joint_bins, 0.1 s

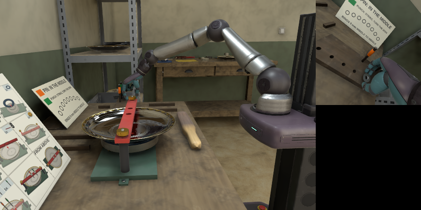R joints 61 56 40 66 -13 37 -36, 617 -367 852, 0 1 -100, 100 -1 0, 29, tips 15 24 124, 24 68 125, 6 68 126, -10 40 66, -21 39 60. Torso joints 570. Base. Camera 530 814 1147, -5 -96 -28, -100 5 -1

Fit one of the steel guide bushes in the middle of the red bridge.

128 128 128 128 128 128 128 54 128 129 128 128 127 128 128 126 128 128 128 128 128 128 128 128 128 128 128
